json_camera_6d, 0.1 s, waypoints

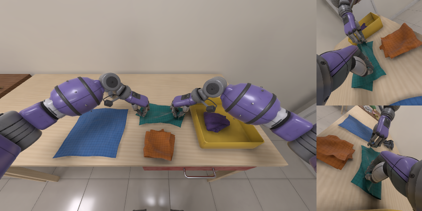R 101 48 541, -1 67 74, -95 -23 20, 0, tips 16 42 123, 21 56 125, 4 56 125, -12 51 121. L -83 44 548, 0 67 74, -100 6 -5, 0, tips 14 -42 124, 22 -52 126, 4 -50 125, -13 -51 121. Base. Head 0 48. Camera 1292, 0 -67 -74
{"right": {"position": [0.101, 0.048, 0.541], "rotation": [-0.307, 0.707, -0.637, -0.952, -0.234, 0.199], "gripper": 0.000, "thumb": [0.016, 0.042, 0.123], "index": [0.021, 0.056, 0.125], "middle": [0.004, 0.056, 0.125], "ring": [-0.012, 0.051, 0.121]}, "left": {"position": [-0.083, 0.044, 0.548], "rotation": [0.074, 0.740, -0.669, -0.997, 0.056, -0.048], "gripper": 0.000, "thumb": [0.014, -0.042, 0.124], "index": [0.022, -0.052, 0.126], "middle": [0.004, -0.050, 0.125], "ring": [-0.013, -0.051, 0.121]}, "base": [0.000, 0.000, 0.000], "head": [0.002, 0.837]}

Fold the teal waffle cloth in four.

{"right": {"position": [0.101, 0.048, 0.540], "rotation": [-0.302, 0.706, -0.641, -0.953, -0.231, 0.195], "gripper": 0.000, "thumb": [0.017, 0.054, 0.118], "index": [0.020, 0.047, 0.122], "middle": [0.004, 0.052, 0.123], "ring": [-0.012, 0.052, 0.121]}, "left": {"position": [-0.082, 0.046, 0.547], "rotation": [0.104, 0.738, -0.667, -0.995, 0.078, -0.068], "gripper": 0.000, "thumb": [0.015, -0.043, 0.124], "index": [0.022, -0.052, 0.125], "middle": [0.004, -0.052, 0.125], "ring": [-0.013, -0.052, 0.121]}, "base": [0.000, 0.000, 0.000], "head": [0.004, 0.834]}
